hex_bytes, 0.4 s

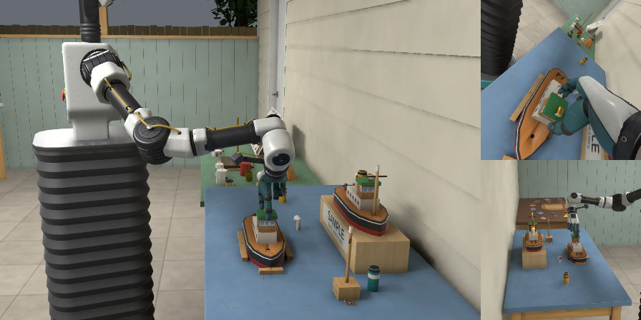R 74 449 1257, 1 100 0, -7 0 100, 67, tips 15 6 124, 23 88 125, 7 88 125, -10 40 66, -21 40 59. Base. Camera 577, 0 24 97, 100 -1 0

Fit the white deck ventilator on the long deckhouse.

8037FE6577FB8067E44DB8008008008008008008008008008008008007FB7F280A800800800
